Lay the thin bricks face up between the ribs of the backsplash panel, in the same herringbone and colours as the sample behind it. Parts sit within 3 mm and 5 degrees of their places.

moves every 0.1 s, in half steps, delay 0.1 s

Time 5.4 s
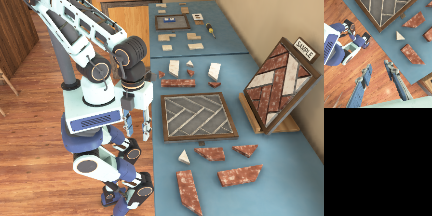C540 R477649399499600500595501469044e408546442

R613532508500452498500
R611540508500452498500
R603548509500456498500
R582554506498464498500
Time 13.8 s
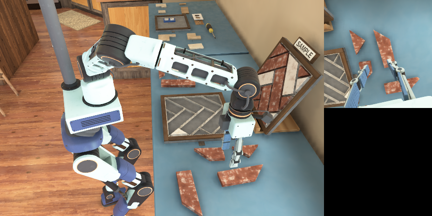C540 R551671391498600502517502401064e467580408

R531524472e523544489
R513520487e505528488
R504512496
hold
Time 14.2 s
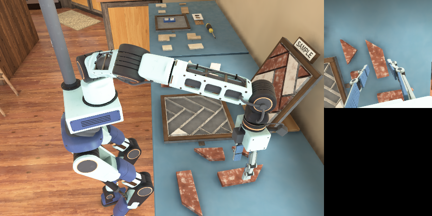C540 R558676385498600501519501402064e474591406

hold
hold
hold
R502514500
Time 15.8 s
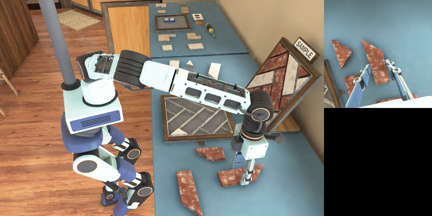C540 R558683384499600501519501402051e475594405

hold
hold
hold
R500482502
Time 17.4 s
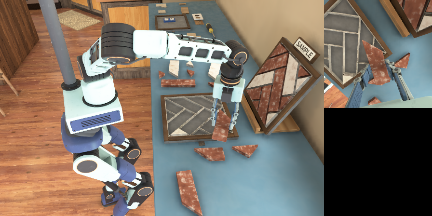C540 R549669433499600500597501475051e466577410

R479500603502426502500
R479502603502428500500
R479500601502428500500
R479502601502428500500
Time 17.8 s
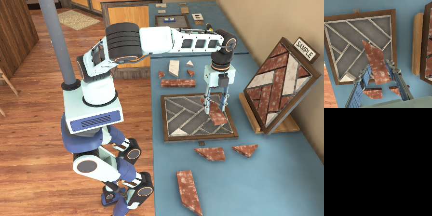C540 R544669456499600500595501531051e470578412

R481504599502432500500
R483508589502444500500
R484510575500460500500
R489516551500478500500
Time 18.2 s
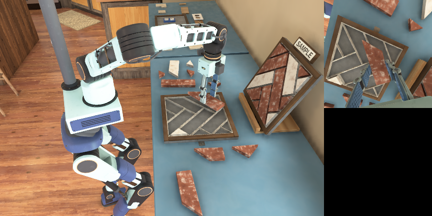C540 R540670476499600500571500570051e477580416

R495516528502490500500
R499510510
hold
hold
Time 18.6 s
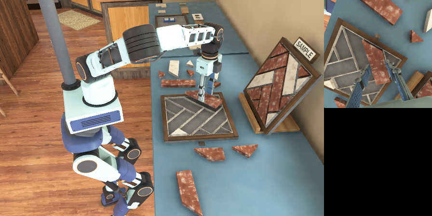C540 R539673481499600501566500575051e481582419

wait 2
R500510502
R500520502
R500524502
R500520500
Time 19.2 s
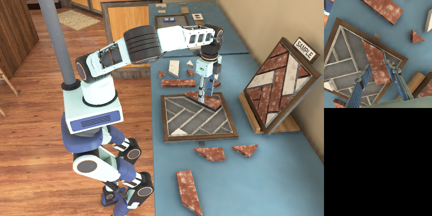C540 R539675482499600501566500575051e481582419

R500516500
R502512500
hold
hold
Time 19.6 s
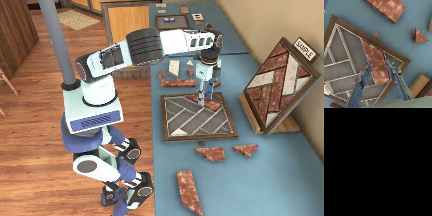C540 R539679482499600501566500575051e483584418

hold
R500500498500500500510
R500500500500500500508
hold
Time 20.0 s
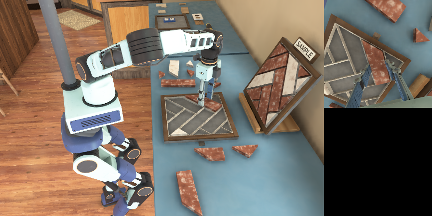C540 R539679482500600501566500575054e483584419

hold
hold
hold
R498476494
R493456482500500500505
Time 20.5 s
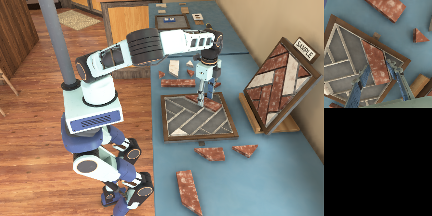C540 R539679482499600501566500575059e483584419

R485454449500504500500
R480464413500508500500
R474478389500516500500
R472490381500522500500
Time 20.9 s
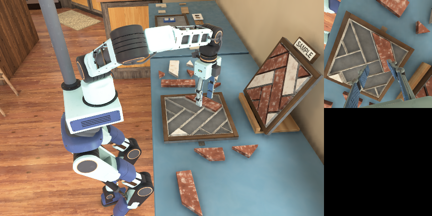C540 R536670468500600501569499572064e473580413

R474496381500526502500
R472500379500526502500
R472502379498526502500
R472500379498524500500e432508469
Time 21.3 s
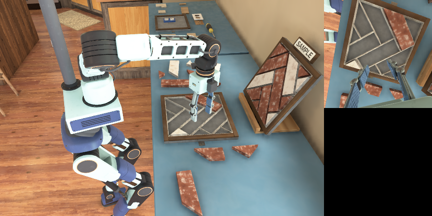C540 R530669442500600502582499558064e455578403

R474500381498524500500
R472500381500526500500
R472500381500526502500
R472500379498526502500
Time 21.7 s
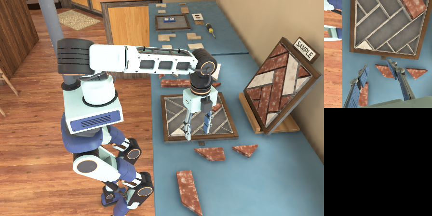C540 R524669416500600502591499541064e440580398

R474500381498524500500
R474500381498524500500
R474504385498524500500
R476510391498522500500
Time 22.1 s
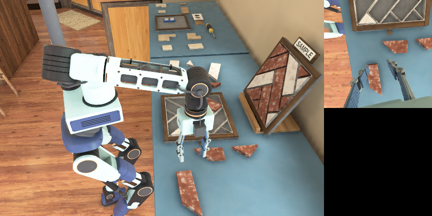C540 R518669390500600502597500523064e431583395

R479516409498516500500
R484522431498510500500
R492526460498506500500
R497522482
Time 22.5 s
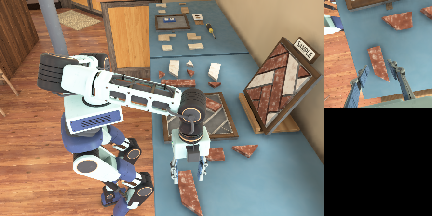C540 R513673372500600501599500513064e429588392

R500514496
hold
R500500500
hold
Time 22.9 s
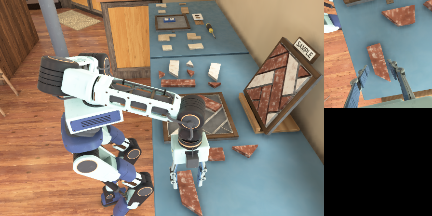C540 R513676371500600501599500512064e429589391

hold
hold
R502514500500498500500
R504526500500496500500
R504530500
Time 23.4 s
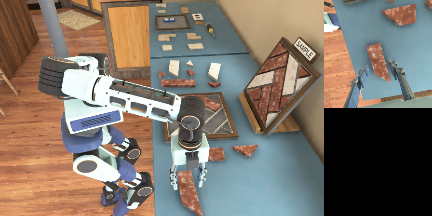C540 R513678371500600501599500513064e429590391

R502526500
R500518500
R500510500
hold
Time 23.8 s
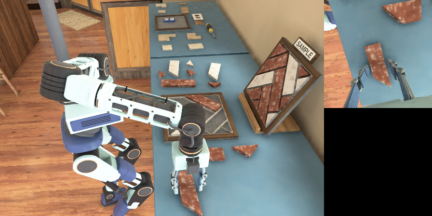C540 R514683371500600501599500514064e430592390

hold
R498500500500500500476
hold
hold
hold
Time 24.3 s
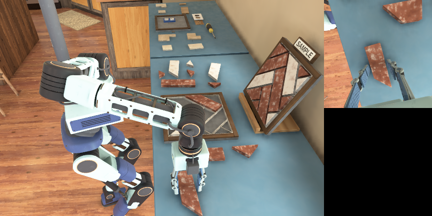C540 R514683371500600501599500514056e429592390

hold
hold
hold
hold
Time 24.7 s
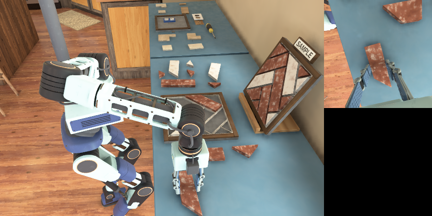C540 R514683371500600501599500514051e429592390

R500482500
R500462506
R500444530500506500500
R497440560500512500500
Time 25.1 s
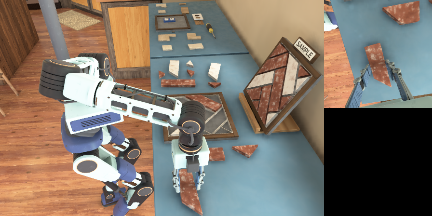C540 R514679372500600501599500514051e429591390

R495450590500524500500
R494470608500534500500
R494486618502540500500
R494494624502540502500
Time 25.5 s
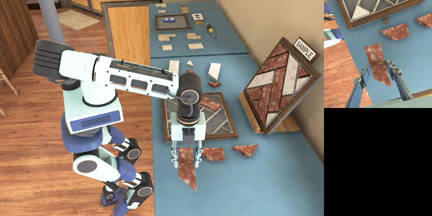C540 R513669389501600500600499497051e426579397

R492498625502540502500
R494500624502540500500e516456537
R494502622502540500500e520458539
R494502622502540500500e526456547
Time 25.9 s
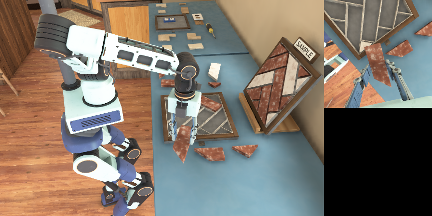C540 R511668416500600500594500467051e429568406

R494502618502540500500e529458551
R494504612502536500500
R497508594502528500500
R498512574502518500500
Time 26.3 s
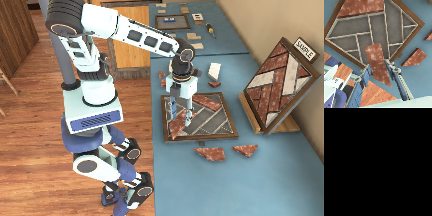C540 R510669441500600500581500441051e435558417

R500514546502510500500
R499514526
R501508510
hold
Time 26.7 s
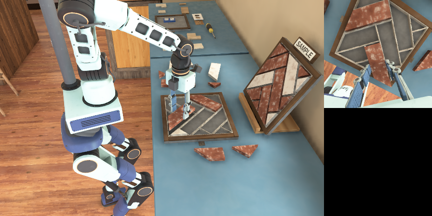C540 R510672453500600501575501434051e441556422

R500500500
hold
hold
hold
R500510500
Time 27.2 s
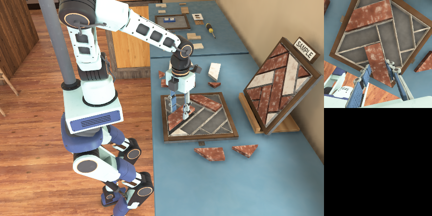C540 R509673453500600501575501434051e441556422

R498522500
R500524500
R500518500500502498500
R500514500
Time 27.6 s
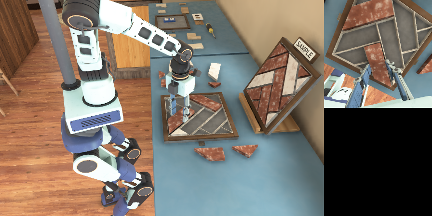C540 R509677453500600501575501434051e444557421

R500510500
R500506500
hold
hold
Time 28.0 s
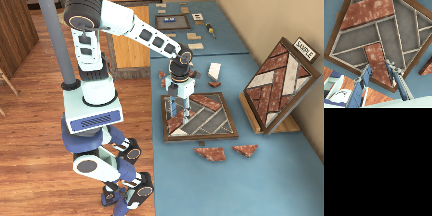C540 R509679453500600501575501434051e445557421

R500502500500500500510
R500502500500500500508
hold
hold
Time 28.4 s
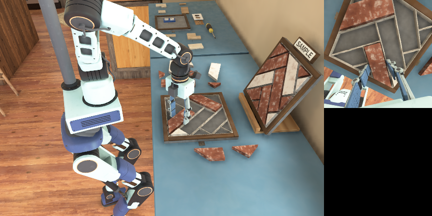C540 R509679453500600501575501434059e445558421

hold
hold
R504476498
R516454491500500500503
R545452470500508500500
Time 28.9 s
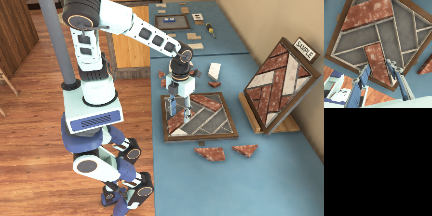C540 R510676453501600501575500434059e444557421

R576464450500520502500
R595478437500530502500
R601488433500536500500
R603494431500540498500
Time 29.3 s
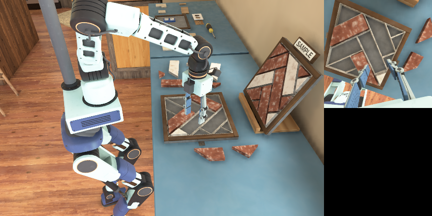C540 R527669442499600501563501422062e449560419

R605498431498542498500
R605498431498542498500
R603500433498540498500
R601504433498540498500
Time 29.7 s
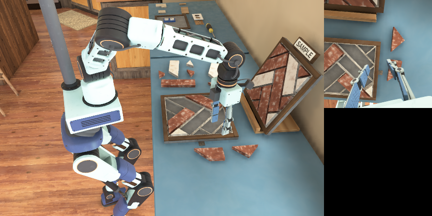C540 R549669426499600501536502407062e463570415

R595510437498536498500
R579520446498530498500
R560526459498522498500
R535528476498512498500
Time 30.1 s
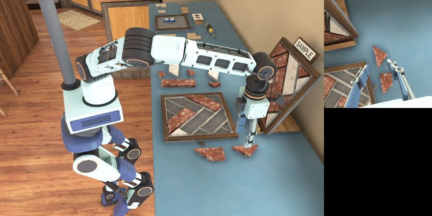C540 R567672413498600501512501401062e479583416

R515524489
R506514496
hold
hold
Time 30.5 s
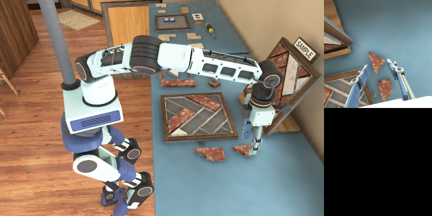C540 R570676411499600500509500400062e484589416

hold
hold
R502514500
R502526498
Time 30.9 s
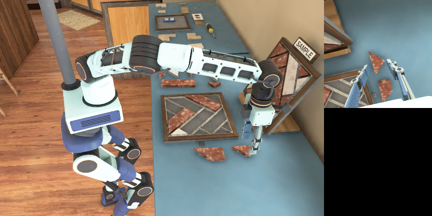C540 R570676411499600500509500400062e484589416

R500530498
R500522500
R500516500
R500510500
